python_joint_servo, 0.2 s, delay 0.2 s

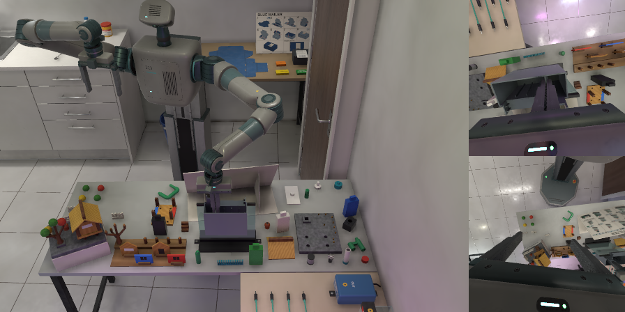R joints 129 34 -88 114 -50 97 -96, 425 -121 584, 0 0 -100, 0 100 0, 128. L joints 95 53 -104 86 -87 80 46, 657 417 242, 0 0 -100, 25 -97 0, 2. Torso joints 808. Base. Camera 1778 825 1491, -74 -22 -63, -26 96 -2
right.servo_j([2.253, 0.587, -1.531, 1.995, -0.877, 1.698, -1.674])
right.gripper.move(0.128)
left.servo_j([1.654, 0.928, -1.812, 1.496, -1.514, 1.394, 0.807])
left.gripper.move(0.002)
torso.move(0.808)
base.move(0.000, 0.000, 0.000)

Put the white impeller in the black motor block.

left.servo_j([1.656, 0.927, -1.811, 1.494, -1.511, 1.399, 0.806])
left.gripper.move(0.019)
